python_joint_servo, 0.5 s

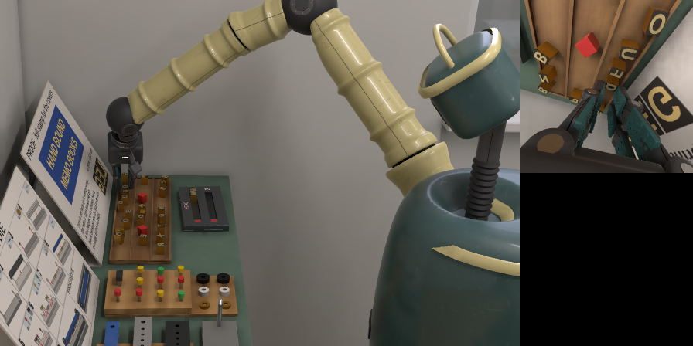R joints 141 22 4 92 -63 -49 -80, 831 -494 50, 16 -43 -89, 94 35 0, 16. Torso joints 442. Base. Camera 214 1326 997, 14 -89 -43, -98 -18 5
arm.servo_j([2.452, 0.388, 0.066, 1.609, -1.092, -0.849, -1.401])
arm.gripper.move(0.016)
torso.move(0.442)
base.move(0.000, 0.000, 0.000)

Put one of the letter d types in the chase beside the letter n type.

arm.servo_j([2.485, 0.379, 0.068, 1.597, -1.051, -0.919, -1.361])
arm.gripper.move(0.000)
torso.move(0.443)
